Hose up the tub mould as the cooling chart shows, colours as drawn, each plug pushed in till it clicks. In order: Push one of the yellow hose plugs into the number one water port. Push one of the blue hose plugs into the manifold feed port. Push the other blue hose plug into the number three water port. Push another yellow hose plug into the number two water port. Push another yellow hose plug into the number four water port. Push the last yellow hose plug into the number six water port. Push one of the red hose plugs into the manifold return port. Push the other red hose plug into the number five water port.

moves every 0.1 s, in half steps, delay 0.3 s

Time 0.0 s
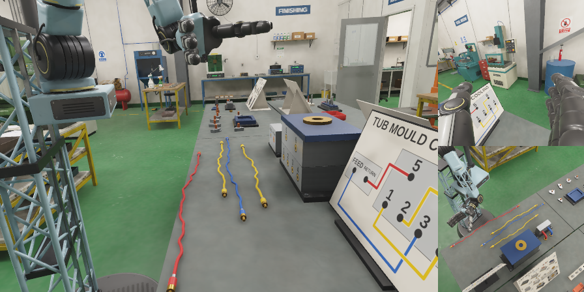C517 R505486406552509415415517450152t500408676i530590678m500590678r470590678e422375450

hold
Ri500503499r500503499
Ri500513494r500513494
Ri500520490r500520490
Ri500528483r500528483
Ri500522485r500522485
Ri500512490r500512490
Ri500506494r500506494
Ri500504496r500504496
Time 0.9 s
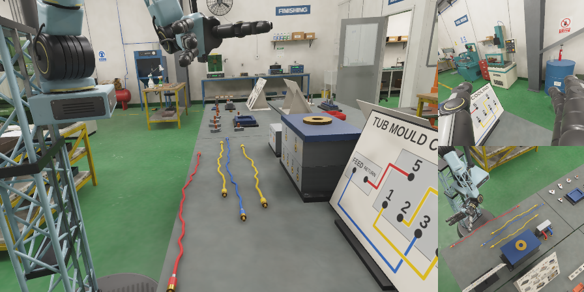C517 R505486406552509415415517450152t500407676i530618663m500590678r470618663e422375450

Ri500505495r500505495
R501506516504500502500t500504500m500497500
R502518540508502506500t500507500m500493500
R503528566515502511500t500510500m500490500
R506534582519502513500t500510499m500490499
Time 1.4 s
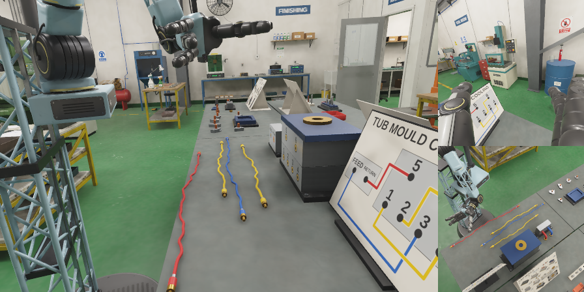C517 R505487407552510415415517450152t500408676i530620661m500589678r470620661e422375451

R506536588521502515500t500510499m500490499
R506540592523504515500t500508500m500490500
R508542596523504515500t500507500m500489500e517504515
R507542598523504515500t500506500m500489500e520506509
R507542596525504515500t500507500m500488500e522508509
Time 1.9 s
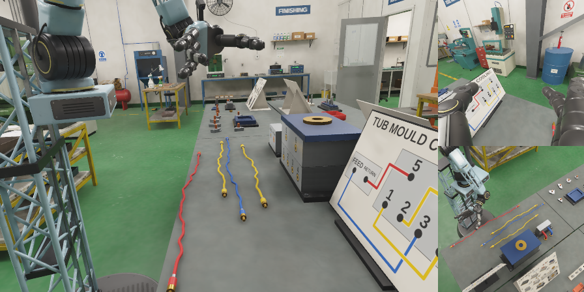C517 R505496428548528417412515455127t500423676i530619662m500573678r470619662e425374457

R506542596525502515500t500507500m500489500e524508509
R509542596525502515500t500508499m500489500e530512505
R508542594525504515500t500508500m500489500
R506542594527504515500t500509499m500488497
R506542596527504513500t500509500m500488492
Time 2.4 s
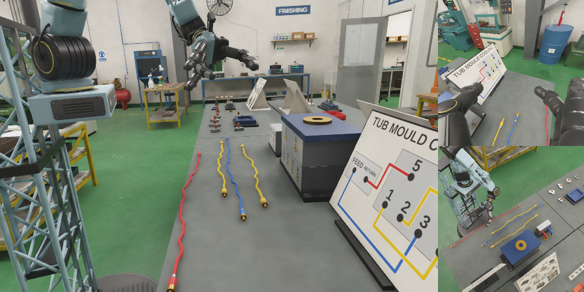C517 R507507454540550423409512460101t500432676i530619662m500556678r470619662e432377460

R507542596525504513500t500510500m500488487e548526498
R508542596525504513500t500510500m500489485e552530494
R508544594527506513500t500509500m500490490
R506542594527506513500t500509496m500490495
R506542596527504513500t500510491m500490499
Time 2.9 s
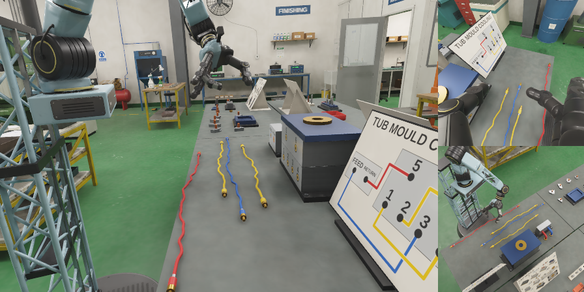C517 R508519479530570435406508466069t500445676i530619662m500537665r470619662e444383460

R508542594527504511500t500511486m500494499e552540496
R508542594527506511500t500511485m500496499e554544495
R508544594527506511500t500510490m500498500e554544497
R508544596526504509500t500509495m500499500e554546499
R508542594526506509500t500507499
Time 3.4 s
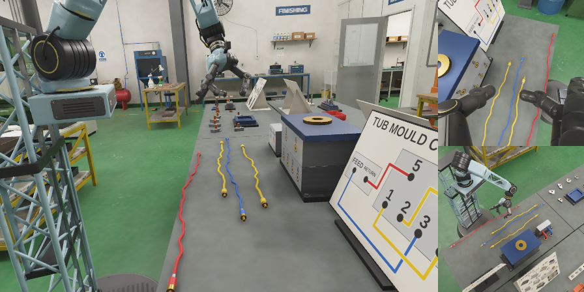C517 R508530504518585451404505473041t500461663i530619662m500525660r470619662e458393461

R508542592528506509500t500506500
R508542594528506509500t500499501m500499500
R508544594528506509500t500503500i500503497m500499500r500503497
R508544594528506509500m500500501
R508544592528506507500i500503497m500501500r500503497
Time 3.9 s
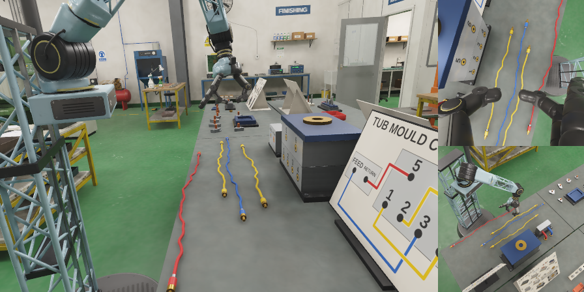C517 R510541530508595471402502479030t500471658i530619662m500524660r470619662e471405463

R506542592528506507500t500502500i500503497r500503497e546560502
R506544594528506507500e546564504
R508544594528508507500e542564506
R510544594528508505500e538564508
R508544594528508505500i500506495r500506495
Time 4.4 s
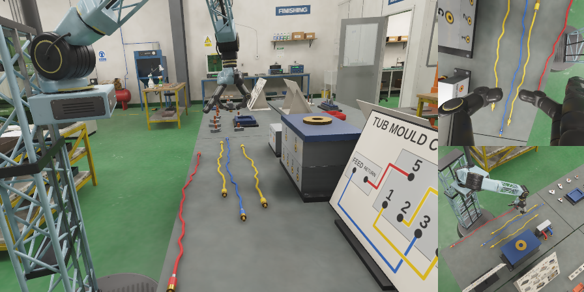C517 R511553555500600494401499484028t500473658i530616664m500524660r470616664e483420466

R508550590528508505500
R512554588528508505500
R516562581526506503500i500505496r500505496
R519572573524506503500i500505496r500505496
R525582563520506501500i500505496r500505496
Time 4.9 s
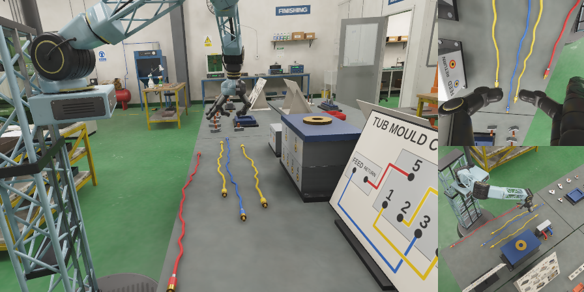C517 R512565580494598517400496491028t500473658i530618663m500525660r470618663e493438471

R530590549516506501500i500504496r500504496
R532592533512504499500
R533590518508502500500
R528576507
R522556499
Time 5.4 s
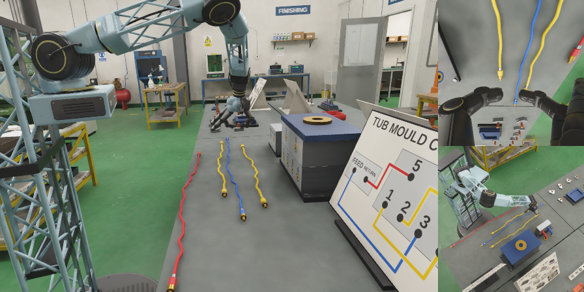C517 R518586596492595532400494495028t500473658i530623658m500525660r470623658e501460478

R514532497
R508514498502502498500
R502506498
hold
hold
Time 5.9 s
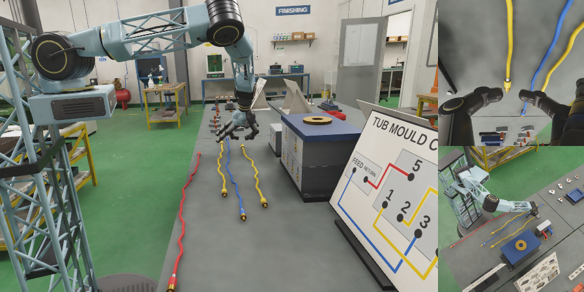C517 R523598597493594534400494495028t500473658i530624657m500525660r470624657e503470479

R500502500
R500508506
R501516512
R503528520500502500500
R505536526
R503540524500502498500
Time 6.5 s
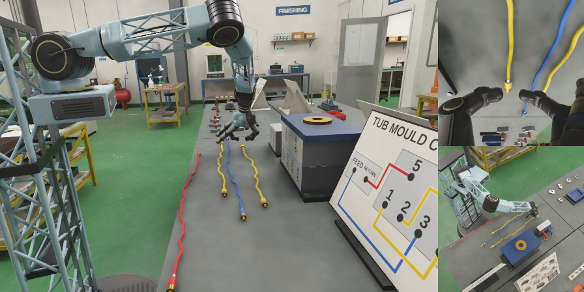C517 R523600598493594534400494496028t500473658i530624657m500525660r470624657e503472481

R501542516
R500534506
R500524500
hold
R498506498
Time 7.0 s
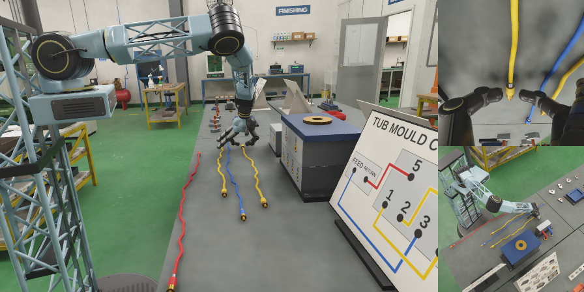C517 R524610603494594534400495497028t500473658i530624657m500525660r470624657e504479487

hold
hold
hold
R498512500t500499502
R498518500t500500501m500498500
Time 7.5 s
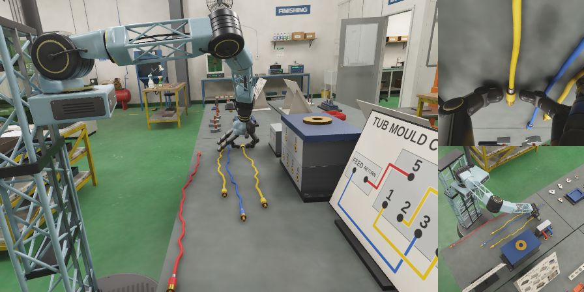C517 R524611603495594534400496497027t500474657i530625657m500525660r470624657e504479488

Rt500503501m500495500
Rt500503502
Rm500496501
R496516498m500496501
Rt500502502m500496501
Rm500496501
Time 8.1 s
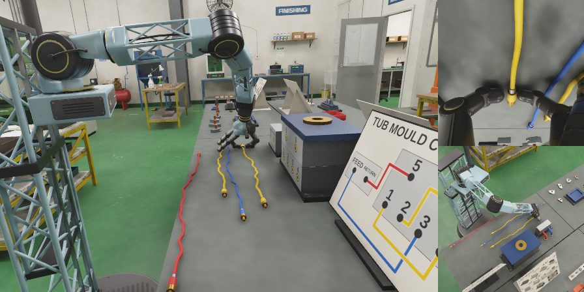C517 R524611603495594534400496497020t500477656i530626656m500520659r470624657e504479488

Rt500502502m500496501
Rt500499502m500501501
Rt500505498i500496504m500488494r500497503
Rt500513493i500493506m500476485r500493506
Rt500520490m500468477r500493506
Rt500519491i500493506m500470479r500492506
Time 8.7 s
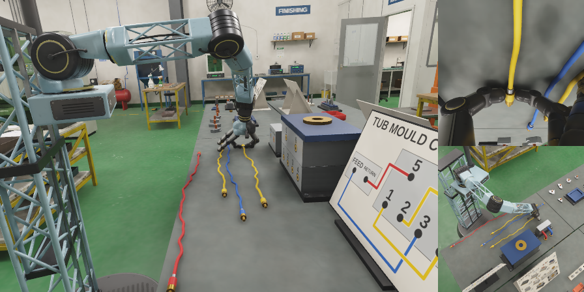C517 R524611603495594534400496497014t500479656i530626656m500516659r470624657e504479488

Rt500520491i500493506m500469479r500492506
Rt500520490i500493506r500492506
Rt500521490m500469478r500492505
Ri500493506m500468477r500492505
Ri500493506r500492505
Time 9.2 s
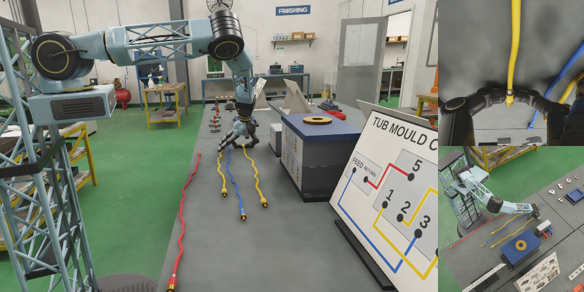C517 R524612603494594534400495497010t500480655i530625657m500513658r470614665e504480488

R496512498t500521489i500493506r500492505
R496498498502502500500i500493506r500492505
R498480498504502498500i500492506m500467476r500492505
R500458498506502498500t500521488i500492506r500493504
R500440492508504498500t500520489i500492506m500468477
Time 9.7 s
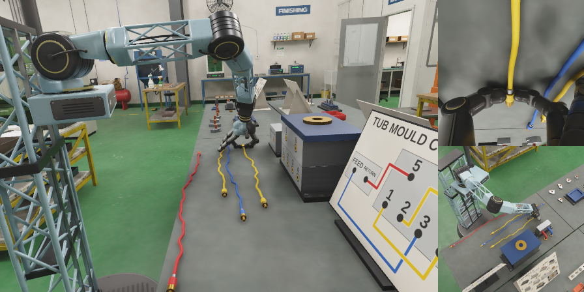C517 R524611603493594534400494497010t500480655i530623659m500513659r470607670e504480487

R499434474510514500500t500517491i500492505m500472481r500496502
R502434456510526500500t500514494i500492505m500476486r500494503
R499448442506534500500t500511495i500492505m500481489
R499466438502536500500t500514493i500492505m500477486r500498501
R499484438500536500500t500516492i500492505m500474483r500500499
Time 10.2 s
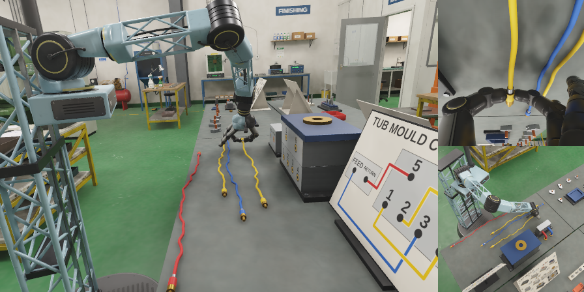C517 R524597598498591541400495507010t500481656i530609669m500514660r470597676e502466478

R501492438500536500500t500519489i500491504m500470478r500502499
R500496448500530500500t500521488i500494503m500467475r500501499e468418546
R500496462498522500500t500521487i500496502m500466474r500499500e470436547
R501498468498518500500i500498501r500499500e474450547
R499498470498518500500r500499500e481466527
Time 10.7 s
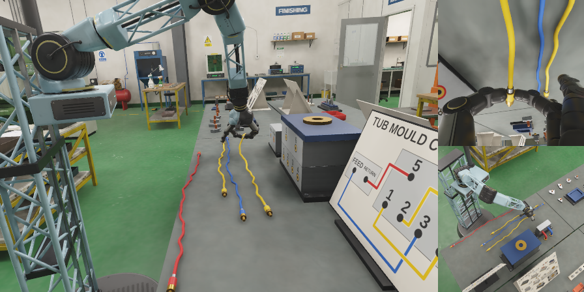C517 R524592583511591541407495536010t500481657i530598675m500514660r470596676e494440483

R496500464498520500500e499492478
R500500454498526500500t500519488i500499500m500467476
R502498448500530500500t500517490i500497501m500470479r500498501
R499498444500534500500t500514492i500493503m500474483r500492503
R499498440500536500500t500511495m500479488r500493503e511540399
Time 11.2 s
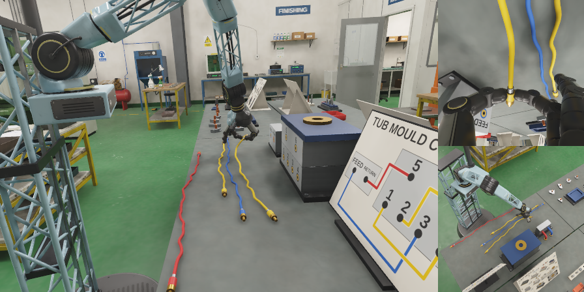C517 R524592574518591537415495552009t500481657i530595676m500514660r470594676e492435482

R501498436500538500500i500498501m500480488r500498501e511556385
R501498434500538500500t500513493i500502499m500477485r500503499e508572377
R499498442500534500500t500516491i500504498m500473482r500505498e506590378
R500500450500530500500t500518490i500504498m500471479r500504498e502606380
R500500454500528500500t500520488i500503499m500467475r500503498e495618384
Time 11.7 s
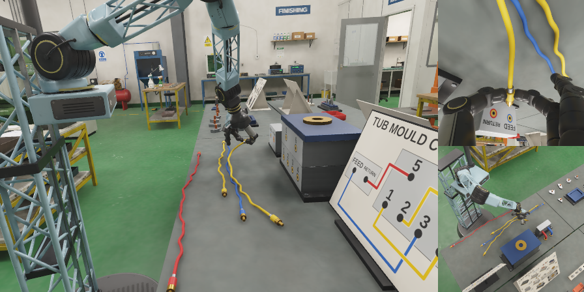C517 R525591559529591530436495577010t500481657i530589679m500514661r470588679e495447455

R500500456498526500500t500521487i500502499m500465473r500502499e489626398
R498500458498524500500e482632407
R500502458500526500500e476632421
R502504456500526500500t500521486
R506504456498526500500e467628443
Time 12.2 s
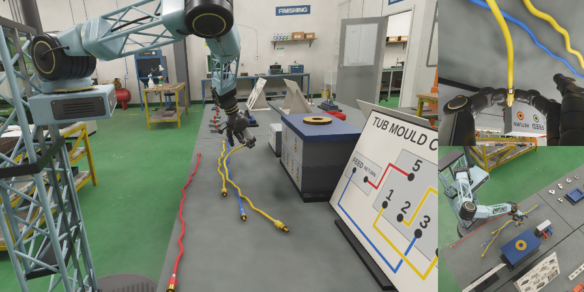C517 R525590545535591521458495591009t500481657i530594677m500514660r470593676e493477426

R512510455498528502500e460650448
R523520445498534506500e456646456
R537528444498532508500e461622478
R546538464497522512500e472606499
R547542482497512512500e489572515
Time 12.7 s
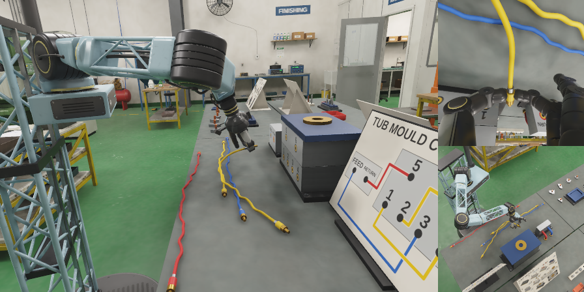C517 R527591533537592512482495598009t500481657i530594676m500514660r470594676e484510411

R540536494498504510500t500520487m500466474e505522518
R526522499498500506500m500467475e513486511
R512510501t500521486m500465473e510482508
R504504502500500500500t500520487m500466474e504492502
Rt500517490i500497501m500470479r500497501
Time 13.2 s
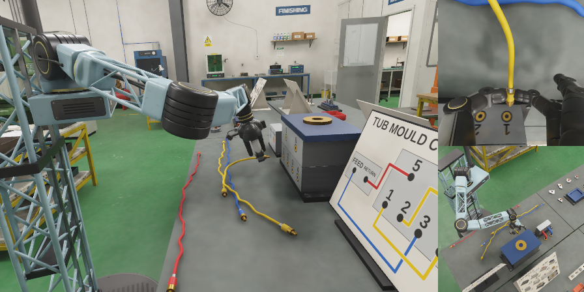C517 R538600526529595506496495600009t500481657i530594676m500514660r470594676e481523413

Rt500514492i500493503m500475483r500493503
Rt500511494m500479487
Rt500510495i500498501m500482489r500498501
Ri500503499r500503499
hold
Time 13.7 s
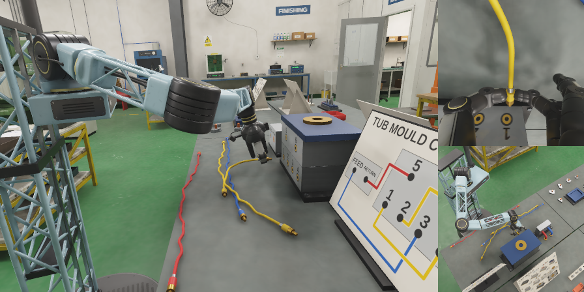C517 R539601526529596506496495600010t500481657i530590678m500514661r470590678e482522413

R504498500i500504498r500504498
R512494499
R520492499502502500500
R526492497
R528490497i500502500r500502500
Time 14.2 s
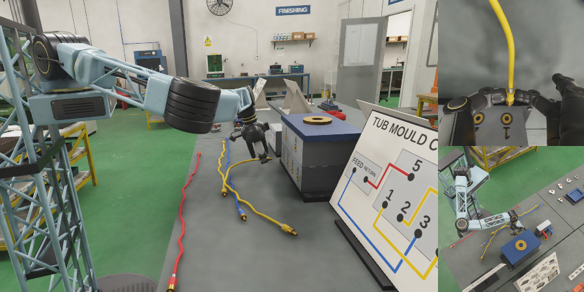C517 R541600526529596506497495600010t500481657i530592677m500514661r470593677e482522413

R528490497
R526492499
R524496499
R522500499
R516502499
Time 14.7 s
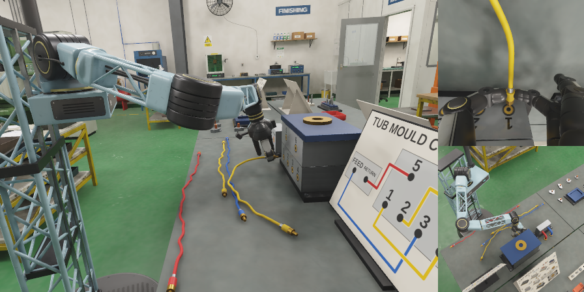C517 R548598525529596506497495600010t500481657i530595677m500514661r470595677e483520414

R512504499
R508504500500500498500
R508502502
R508500502
R510498500
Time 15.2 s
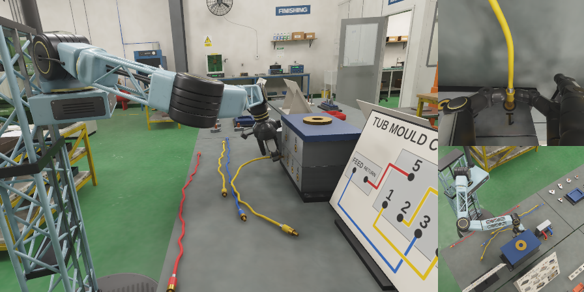C517 R552599525529595506497495600010t500481657i530595677m500514661r470595677e484520416

R512498499t500512493m500478486
R514498499t500514492m500475483
R514498499t500517490m500472480
R512498499t500519489m500469478
Rt500521487m500467475
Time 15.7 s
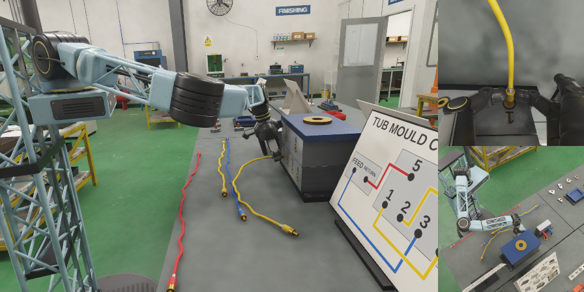C517 R554599525529595506497495600010t500481657i530595677m500514660r470595677e485520417

Rm500466473
hold
Rt500521486
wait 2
R506498500t500513493m500477486
R502498500t500502499m500495498
R500500500t500499500m500499500
R496502500500498496500m500500499
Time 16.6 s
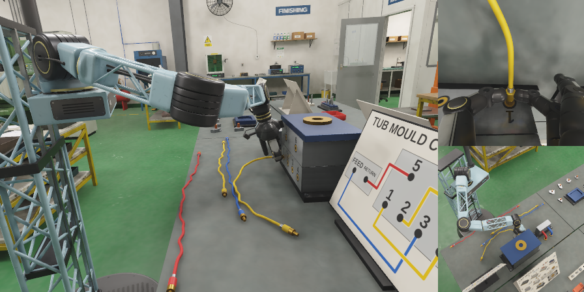C517 R554599525530595506497495600010t500481657i530595677m500514660r470595677e485519417

R488506499501498486500t500499499m500500499e485516485
R478508499501498478500m500500499e473538475
R474508501501496476500t500496500m500503500e477522473
R478508501501496480500t500504499i500529481m500494496r500529481e485506479
R488504501499498488500t500513495i500524485m500480489r500524485
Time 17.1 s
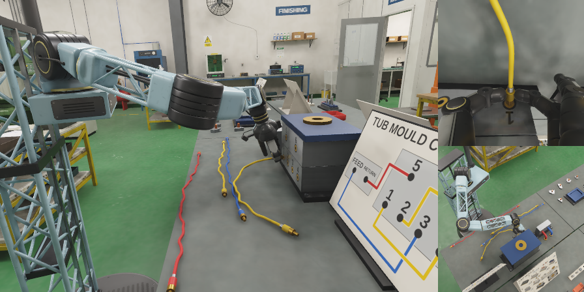C517 R552600525538592507496494600014t500479657i530595677m500516661r470595677e482523414

R496502500t500521489i500512492m500469479r500512493
R502500500500500498500t500500501i500510492m500501502r500510492
R504500500t500508497i500504497m500488495r500503497
Rt500516491i500498502m500476485r500498501
R506500500t500521487i500492506m500469477r500492506
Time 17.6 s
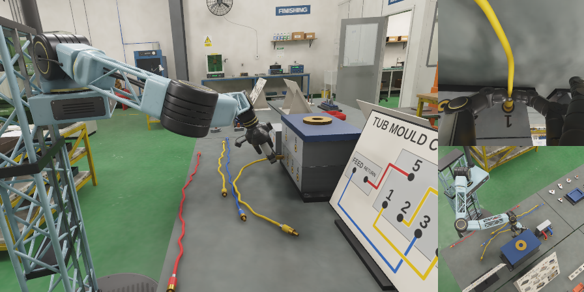C517 R549601525546588508493495600004t500483656i530616664m500510657r470617664e480524411

R510496500t500521487i500492506r500492506
R516492499t500521487i500492505m500469477r500492505
R522492497i500492505r500492505
R526494497i500492505r500492505
R530494497i500492505r500492505e502506508
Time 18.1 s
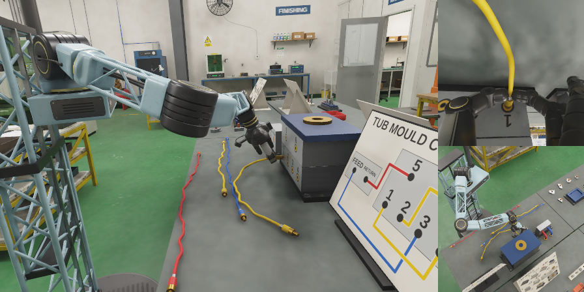C517 R550600526546588508493494600003t500484656i530610668m500511658r470610668e480524411

R528492499i500492505r500492505e498516506
Ri500492504r500492504e498512504
R528492499
hold
Ri500497501m500468476r500497501
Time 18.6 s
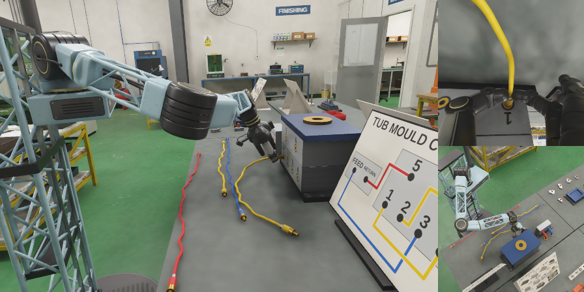C517 R551600526546588508493494600003t500484657i530600674m500511658r470599674e480526412

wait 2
R516498497t500519488i500502499m500471479r500503499e510476502
R506502498t500509495i500514493m500485491r500514493e508476500
R504502498t500496500i500522487m500504499r500523486
R502502498t500492502i500520488m500511502r500522486
Rt500491502i500516489m500512502r500516489
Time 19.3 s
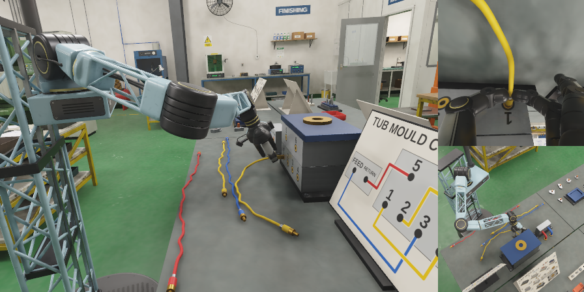C517 R551600526547588508493494600003t500484657i530598675m500511658r470599675e480524411

R500500500t500497502i500511491m500506503r500510492
R490484500t500498500m500503501e494512496
R480468503t500497500m500503500e492510492
R465448514500494502500r500504496e498498496
R455438530500488502500t500497500e502494500
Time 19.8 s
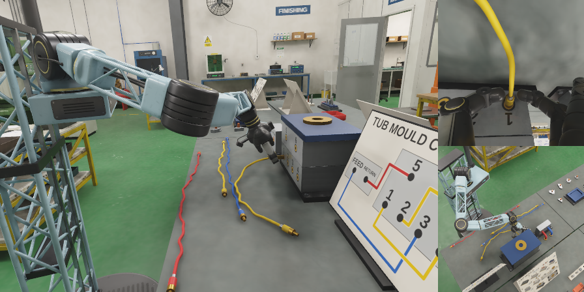C517 R550599525547588508494495600020t500477658i530623659m500521661r470622659e480524411

R451446558500478502500e515490517
R452464582498470504500e528486535
R458484596498464504500
R463496600498462504500
R467500600500462504500
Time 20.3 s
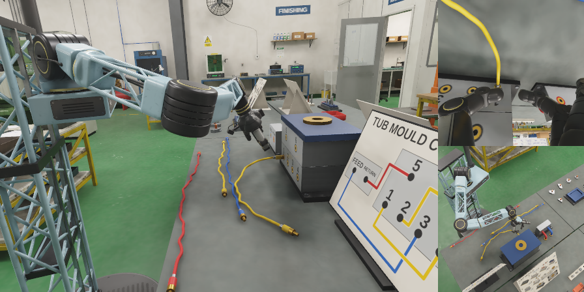C517 R539586536544589515479494598026t500474658i530624657m500524660r470622660e482523414

R469500602500460504500
R469502602500460504500
R469502600500462504500e529496567
R469502600500462502500e527498569
R469502600500460502500e528492575
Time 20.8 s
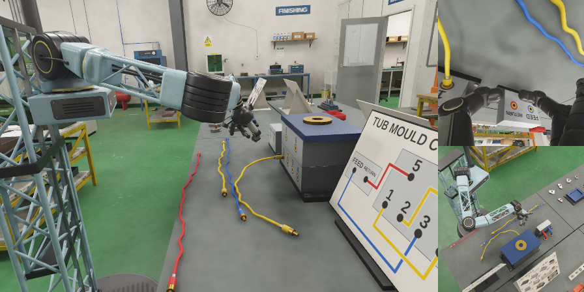C517 R530586563533590527447495584027t500474658i530624657m500524660r470622660e492519430

R471502599498460502500e526492575
R471500599498462504500e524492581
R469500600498462504500e522490585
R469500600498462502500e522474589
R469502600498462502500e518474591
